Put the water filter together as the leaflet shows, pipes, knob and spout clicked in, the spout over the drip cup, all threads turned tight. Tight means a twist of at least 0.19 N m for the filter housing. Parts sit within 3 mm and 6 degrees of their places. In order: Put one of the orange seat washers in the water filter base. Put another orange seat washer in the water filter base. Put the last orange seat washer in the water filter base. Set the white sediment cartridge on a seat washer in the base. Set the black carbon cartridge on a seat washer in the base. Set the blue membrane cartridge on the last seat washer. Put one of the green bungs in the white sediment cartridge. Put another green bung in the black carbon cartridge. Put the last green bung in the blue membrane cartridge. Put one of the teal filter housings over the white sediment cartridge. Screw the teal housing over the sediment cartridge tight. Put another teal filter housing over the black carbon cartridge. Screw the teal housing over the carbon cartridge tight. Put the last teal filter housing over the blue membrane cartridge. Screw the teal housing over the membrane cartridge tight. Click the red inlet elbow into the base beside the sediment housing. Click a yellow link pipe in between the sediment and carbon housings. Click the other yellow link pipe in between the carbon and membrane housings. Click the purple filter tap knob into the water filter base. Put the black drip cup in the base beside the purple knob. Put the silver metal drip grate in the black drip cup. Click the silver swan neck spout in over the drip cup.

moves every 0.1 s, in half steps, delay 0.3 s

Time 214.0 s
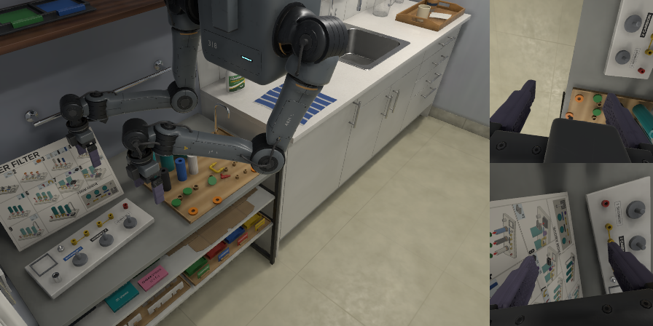C541 R357720511500600500572500430094e442673541 L425704452500600500428500570094e513669455

hold
R503500518502500502500
R510498543502500506500
R520496571505500510500
R529496588507500511500
R536496597507500513500
R542496599507500515500
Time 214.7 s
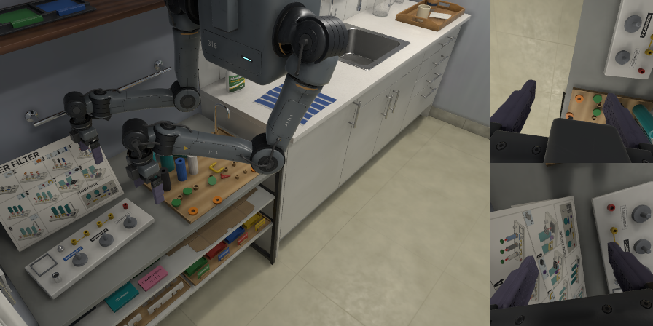C541 R359720517497600501572503430094e445673544 L425704451500600500428500570094e513669455

R550494594509500515500
R556494590509500513500
R563494583509500513500
R570494577509500515500
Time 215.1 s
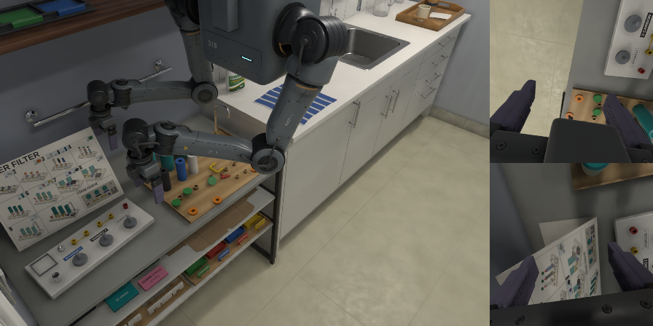C541 R367718538486599507571515431094e460673554 L425704452500600500428500570094e513669455

R578494572509500515500
R583494563507500515500
R585494555507500515500
R584494547507500513500e546378647
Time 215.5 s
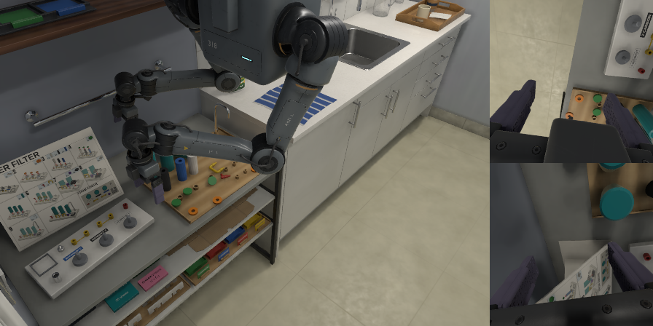C541 R382717556475596514568527432094e481666566 L425704452500600500428500570094e513669455

R578496540507500509500e525390614
R566498527505500508500e532424550
R545498516502500506500e531458508
R521500508e518484497
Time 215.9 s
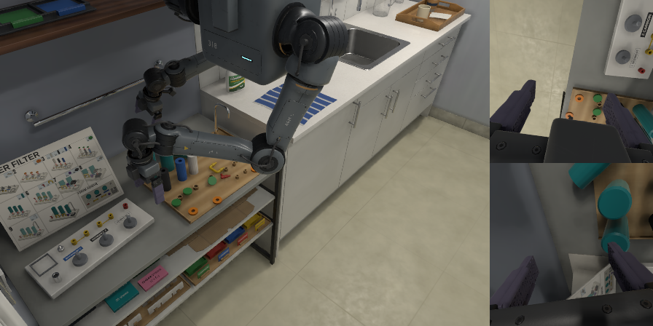C541 R400715568465592519565538434094e498644591 L425704452500600500428500570094e513669455

Re504500496
hold
hold
hold
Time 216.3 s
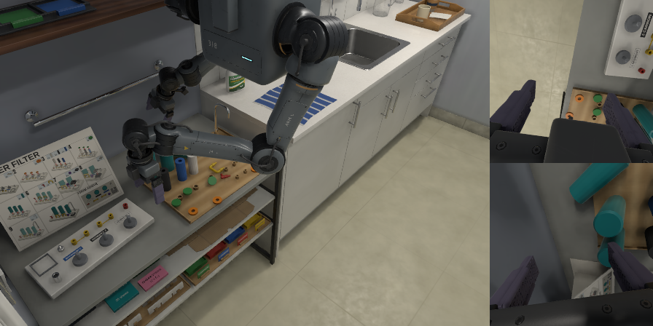C541 R408715571462590521563542435094e503633597 L425704452500600500428500570094e513669455

L494496495496504502500
L483490485491510509500
L470482474485518513500
L459474467477524518500
L447464462472532520500
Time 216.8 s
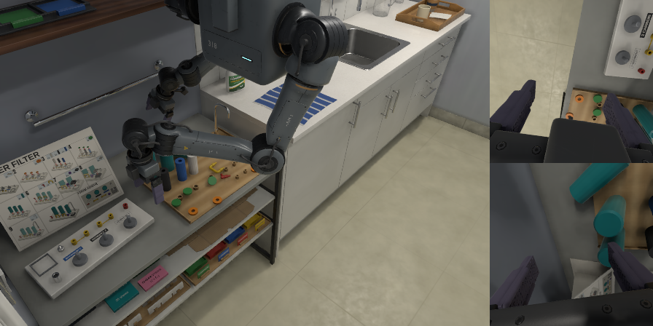C541 R408715571462590521563542435094e503633597 L424704451499600499429500571094e513669454

L439456461466538525500
L433446461462546527500
L431440466458554528500
L430436474454560526500
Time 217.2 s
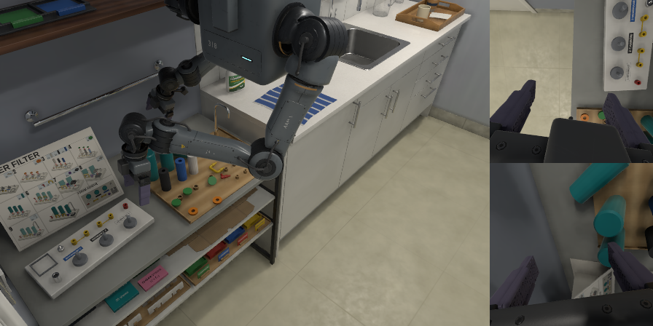C541 R408715571462590521563542435094e503633597 L416698445485598484443504582094e511667446

L434438483452566522500
L443442495451570518500e495450410
L458452503449574514500e496438404
R500500500 L474466506450578506500e502432404
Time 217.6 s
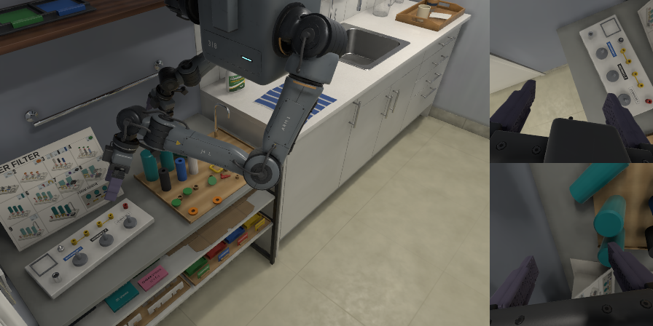C541 R408715571462590521563542435094e503633597 L400685437456583467476525594094e509661430

L497486506452578498500e507426409
L516504501453576490500e513418413
L539524487454572482500e519412418
L562536471460568473500e526408426
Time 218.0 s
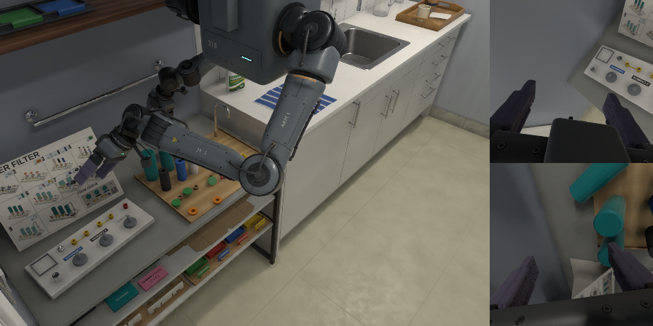C541 R408715571462590521563542435094e503633597 L391675437430565471522559578094e507648409

L583544455463564467500e531406433
L599546440469556460500e535406441
L617544428474548456500e538408451
L628536419478540456500e543408458
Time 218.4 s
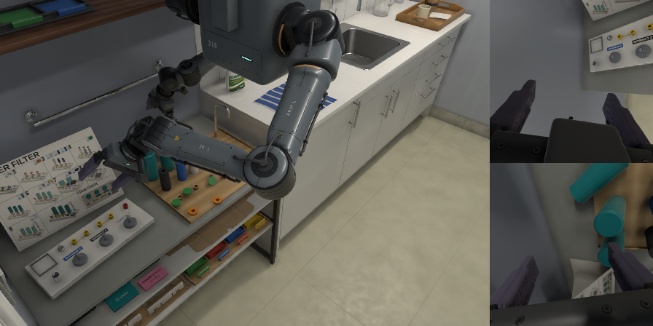C541 R408715571462590521563542435094e503633597 L399679435427567489562573530094e511629391

L634526417484532455500e546420468
L636516419490524455500e544424476
L634506425492518456500e543430482
L627498435497514460500e541440489
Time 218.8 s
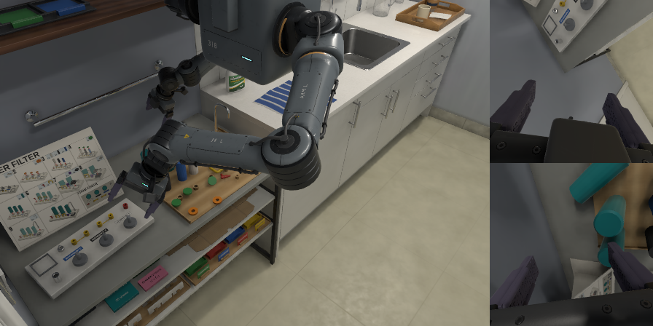C541 R408715571462590521563542435094e503633597 L423688419447585497585552488094e520609380

L618492446499510464500e538448493
Re500500502 L603488455501506468500e534458495
Re502500502 L588488467502502474500e530468498
L568488478502500480500e526474498
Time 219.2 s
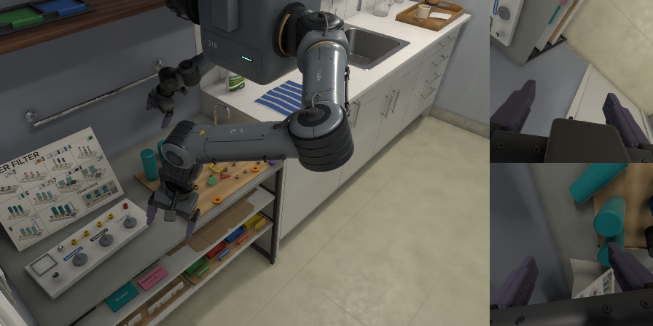C541 R408715571462590521564542435094e503633597 L452690403476597498593522472094e531594376

L551490486503500486500e516482501
L531492491501500490500e512490499
L514496495e504496500
Le498498500
